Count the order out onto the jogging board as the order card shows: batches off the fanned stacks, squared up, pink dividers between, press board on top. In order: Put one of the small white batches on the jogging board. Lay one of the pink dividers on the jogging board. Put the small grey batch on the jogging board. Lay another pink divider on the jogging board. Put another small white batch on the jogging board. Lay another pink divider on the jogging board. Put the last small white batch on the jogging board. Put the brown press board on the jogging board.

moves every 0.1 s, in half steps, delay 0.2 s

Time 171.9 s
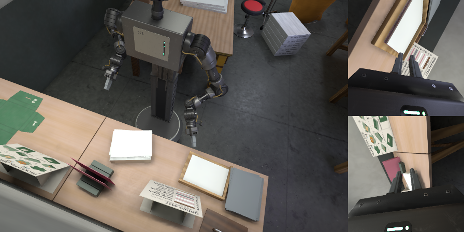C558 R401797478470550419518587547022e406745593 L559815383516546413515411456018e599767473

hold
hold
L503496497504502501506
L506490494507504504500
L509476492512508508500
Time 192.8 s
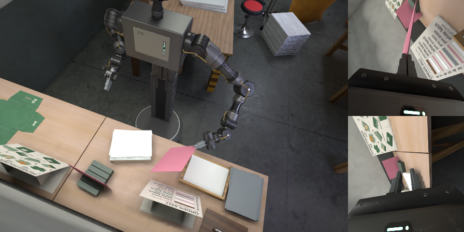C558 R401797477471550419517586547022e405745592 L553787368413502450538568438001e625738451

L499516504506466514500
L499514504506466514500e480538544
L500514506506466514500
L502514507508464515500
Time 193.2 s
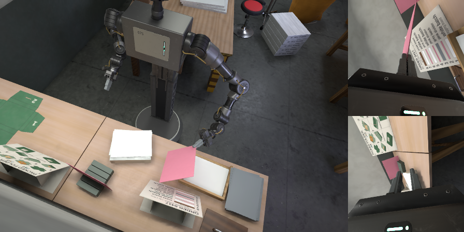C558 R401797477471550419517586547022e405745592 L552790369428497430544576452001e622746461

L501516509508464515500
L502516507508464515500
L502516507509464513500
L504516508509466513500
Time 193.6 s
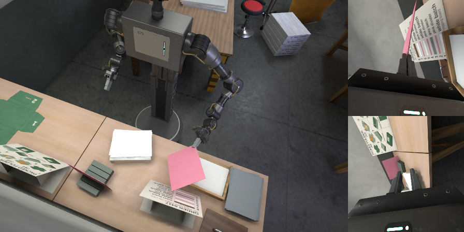C558 R401797477471550419517586547022e405745592 L553793370452496413546583470001e615754471

L504516508509466513500
L504516508508466515500
L504516508509464513500
L504516508509464513500
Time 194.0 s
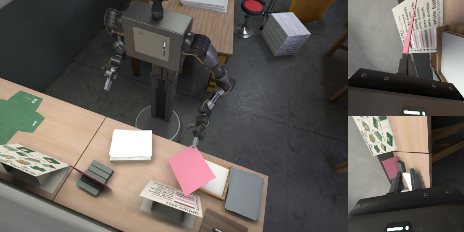C558 R401797477471550419517586547022e405745592 L554796372472498404544588485001e606763480

L503516509510464514500
L506516508510466514500
L506516508509466513500e435530520
L508514509509466513500
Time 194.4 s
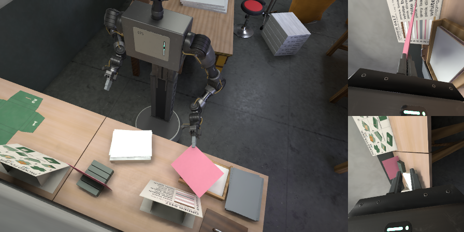C558 R401797477471550419517586547022e405745592 L555800373496504400537593502001e592771487

L505516512510464514500
L507514513510464514500
L506516514510466514500
L507512513510468514500
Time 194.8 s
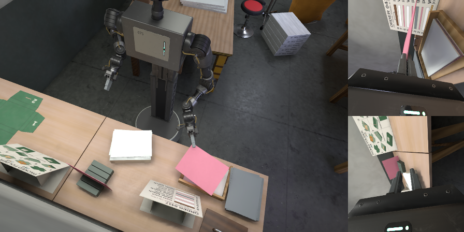C558 R401797477471550419517586547022e405745592 L556803375520512403526595517001e578776490

L507512513509470511500
L505508510508478509500
L502506507505486506500
hold
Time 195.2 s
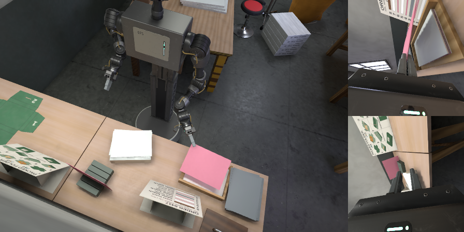C558 R401797477471550419517586547022e405745592 L558806378538521410514595528001e564779491

hold
hold
L503506499497500501500
L506514495496500501500
L507528490494500500500
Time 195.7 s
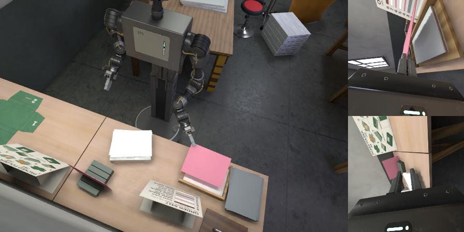C558 R401797477471550419517586547022e405745592 L558806378540522411511595529001e562780491

L510542486491500501500
L511550485491500503500
L513554485491500503500
L513554485491500503500e490504470
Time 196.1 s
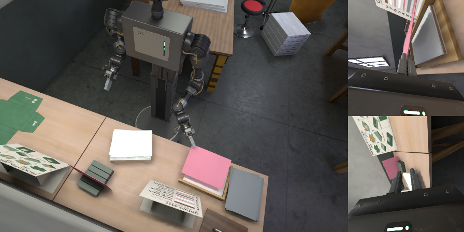C558 R401797477471550419517586547022e405745592 L560813376540519410510596524001e561780488

L513550485491500503500
L511542485493500502500
L508536488495500503500
L505530489
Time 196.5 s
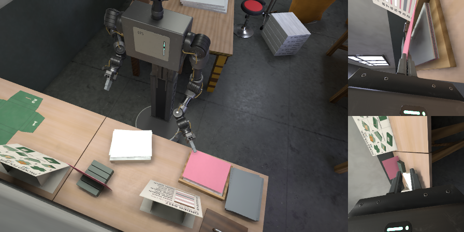C558 R401797477471550419517586547022e405745592 L562823373539513409508598518001e558781482

L504524493497500501500
L504514493
L503510497
L501504498
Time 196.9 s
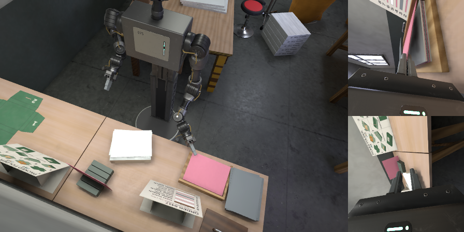C558 R401797477471550419517586547022e405745592 L563829371539512409507599516001e556781478

hold
hold
hold
L500500500498500499525
hold
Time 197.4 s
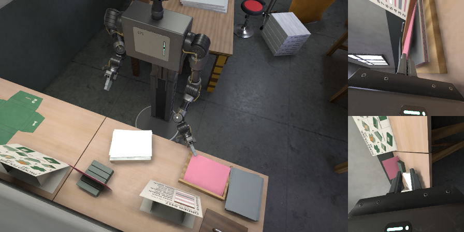C558 R401797477471550419517586547022e405745592 L563830371539512409507598516001e555781477

hold
hold
hold
hold
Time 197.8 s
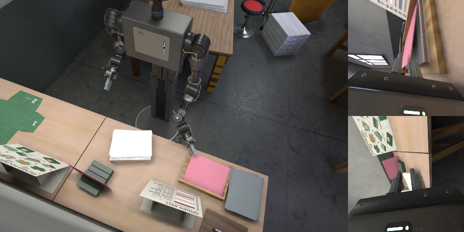C558 R401797477471550419517586547022e405745592 L563830371539511409507599515026e555781477

L500500500502500501508
L501500498505500504500
L503502497512498508500
L506504495519498514500
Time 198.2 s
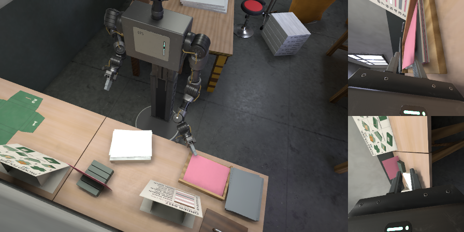C558 R401797477471550419517586547022e405745592 L563830370539513409506598517034e556781478

L506504494524498518500
L504504493526498518500
L504506493528498519500
L504506495527498521500e528496498
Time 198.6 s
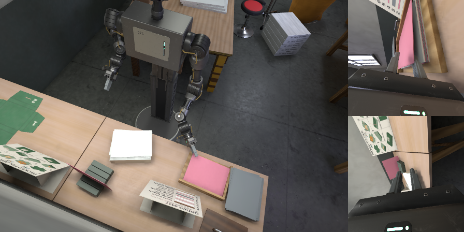C558 R401797477471550419517587547022e405745592 L564831369538531413495595531034e560781480

L504504495527498521500
L502502494526498518500
L501502498521498515500
L499502504514498510500
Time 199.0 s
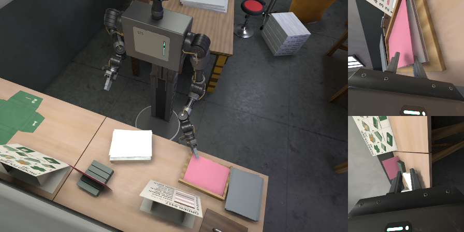C558 R401797477471550419517586547022e405745592 L565832368534551421482586548035e565780479

L494502513508498507500
L490500524
L486496531
L485494535
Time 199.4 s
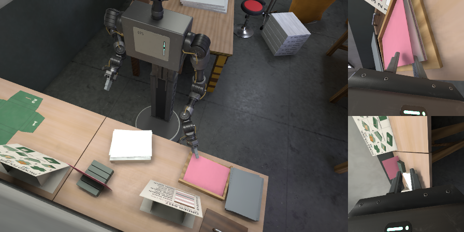C558 R401797477471550419517586547022e405745592 L564832370532558425477581554034e565780481

L486480533
L487464529
L490442526e504498526
L490426524
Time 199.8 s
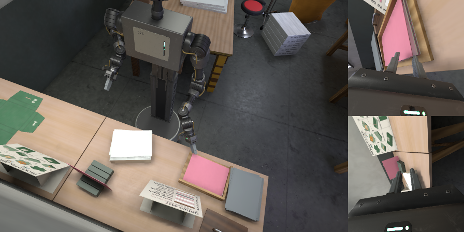C558 R401797477471550419517586547022e405745592 L561828377532558425477581554034e564780487

L492430520
L494448513
L498470506
L499488502
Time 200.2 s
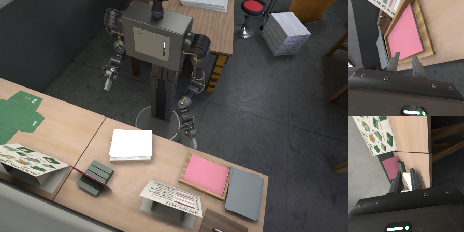C558 R401797477471550419517587547022e405745592 L559815381531559425477581554034e563780491

hold
hold
L501498503499502496488
L500496506497506491500
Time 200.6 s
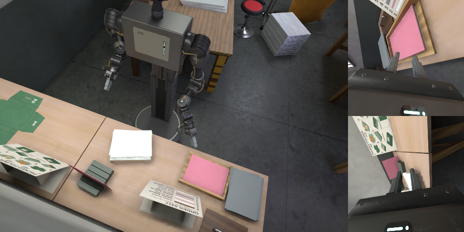C558 R401797477471550419517586547022e405745592 L559813382532558425477581554034e563780491

L502494515495510482500
L502492520494514477500
L503490524494518471500
L501490525493520469500
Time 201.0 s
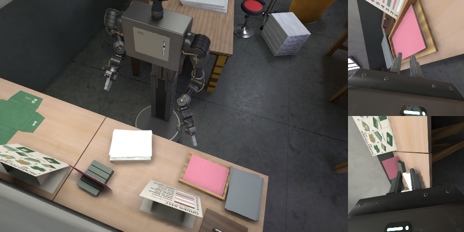C558 R401797477471550419517586547022e405745592 L560812385533552421492585552022e564779495

L500490527492520466500
L498488527492518466500e528486525
L498488527492518466500e528486523
L496488526494520467500
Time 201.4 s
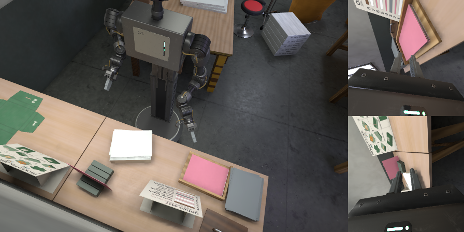C558 R401797477471550419517586547022e405745592 L560810390533541415516586548022e569776501

L496490526494520467500
L496488528494518467500
L496488528492518466500
L496488528492520466500
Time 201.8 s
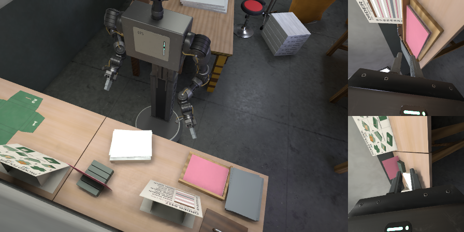C558 R401797477471550419517586547022e405745592 L559808395529530409542582540022e575773505

L494488527494520467500
L493490529494518467500
L491490529494518467500
L491490531492518466500
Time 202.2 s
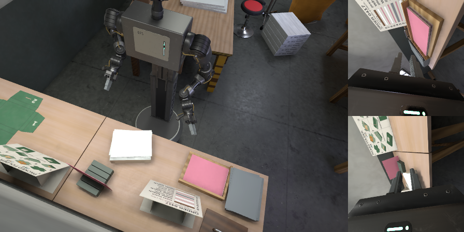C558 R401797477471550419517586547022e405745592 L558805401522519404565571529022e580770510

L491488531492518466500
L492490531494518467500
L491490531494518467500
L491492531494518467500
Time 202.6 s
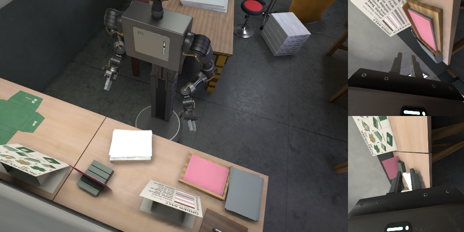C558 R401797477471550419517586547022e405745592 L556803407514510401582554517022e586767512

L491492531492518466500e531484501
L490492532492518466500e533484502
L489492534492518466500e531482501
L489492536494516467500
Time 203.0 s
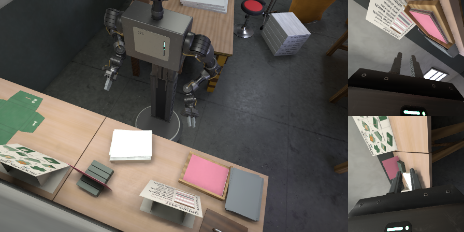C558 R401797477471550419517586547022e405745592 L554802413502503400594533503022e592763514

L489494536494518467500
L489494536492518466500
L490496539492518466500
L491496537491518468500
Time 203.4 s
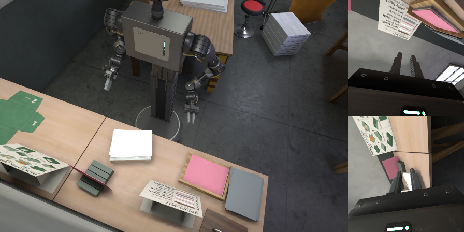C558 R401797477471550419517586547022e405745592 L551800421490499401599510490022e598759514

L490496539491518468500
L490496541492518466500
L489498543492518466500
L490498541493518469500
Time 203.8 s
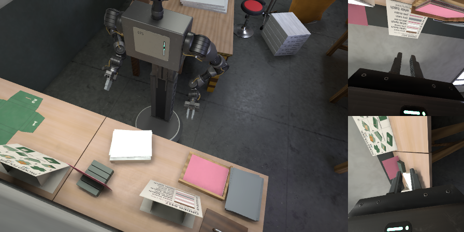C558 R401797477471550419517586547022e405745592 L549799430476497403596483477022e604755514

L489500543493516469500
L490500545492516466500
L492502548492518466500
L492502548492518466500
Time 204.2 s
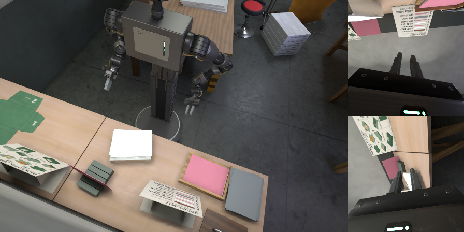C558 R401797477471550419517586547022e405745592 L547799438466498406588463469022e609750514

L491504550491518468500
L490506551491518468500
L492506552490518465500
L492506554490518465500
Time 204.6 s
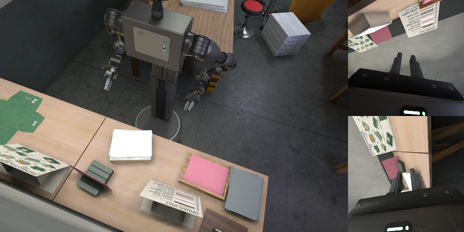C558 R401797477471550419517586547022e405745592 L545800449453503412569440461022e614746513

L493508556492518466500
L492510558492516466500e518484491
L493510556491516468500
L495510551492514472500
